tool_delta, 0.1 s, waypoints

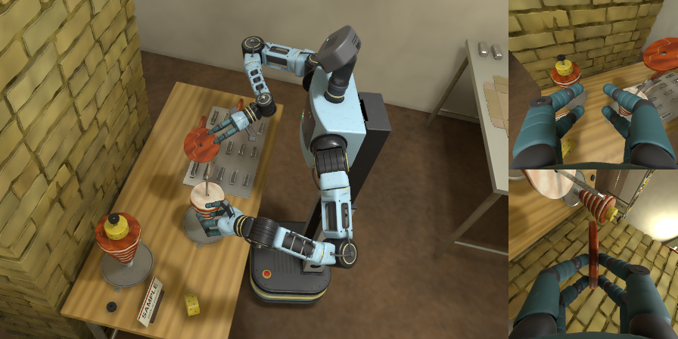R -30 1125 1023, -82 37 -45, -1 -78 -63, 6, tips 18 -11 129, 19 12 130, -19 11 131, -19 -12 130. L -33 1091 669, -73 48 49, 56 0 83, 26, tips 19 21 131, 19 -21 131, -19 -21 131, -19 21 131. Base. Camera 1531, 8 78 62, 99 -10 0

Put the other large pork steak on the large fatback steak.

R541526511478490535494t500511496i500478489m500477487r500520490 L500500500501500501499t500500500i500500499m500500500r500500500 B500500500
